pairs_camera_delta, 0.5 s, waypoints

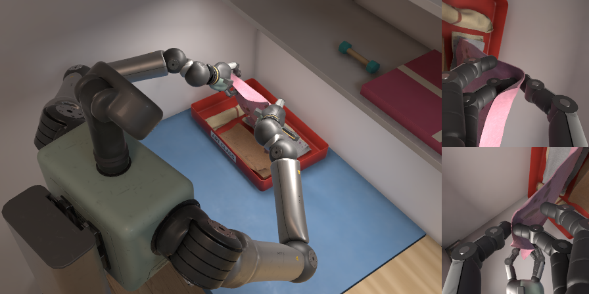R 169 -117 1594, 17 -34 93, -48 79 38, 0, tips 0 -13 146, 23 38 147, 0 5 142, -23 38 147. L 51 -235 1716, 53 -7 84, 36 -88 -30, 0, tips 0 11 146, 23 -30 147, 0 -4 139, -23 -30 147. Base. Camera 1349, 1 -69 -73

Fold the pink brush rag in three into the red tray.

R: position x=-12 y=+2 z=-11 rotation rx=+0.5 ry=+0.4 rz=-0.4 thumb thumb_x=+0 thumb_y=+4 thumb_z=-1 index index_x=+0 index_y=+0 index_z=+0 middle middle_x=+0 middle_y=-7 middle_z=-3 ring ring_x=+0 ring_y=+0 ring_z=+0 | L: position x=-11 y=+3 z=-10 rotation rx=+0.0 ry=-0.1 rz=-0.1 thumb thumb_x=+0 thumb_y=-3 thumb_z=-2 index index_x=+0 index_y=+0 index_z=+0 middle middle_x=+0 middle_y=+7 middle_z=-4 ring ring_x=+0 ring_y=+0 ring_z=+0 | base forward=+0 left=+0 turn_left=+0.0
